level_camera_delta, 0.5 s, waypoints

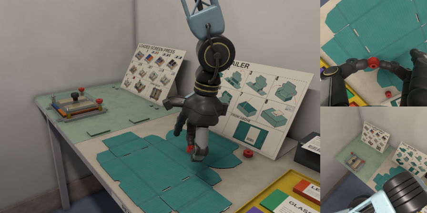R 93 355 566, -12 99 5, -5 -6 100, 25, tips 0 -26 158, 30 101 173, 0 23 160, -30 101 173. Base. Camera 435, 0 37 93, 100 -1 0

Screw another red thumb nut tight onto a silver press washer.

R390501551481408538486t500505498i500495502m500492497r500494503 B500500499
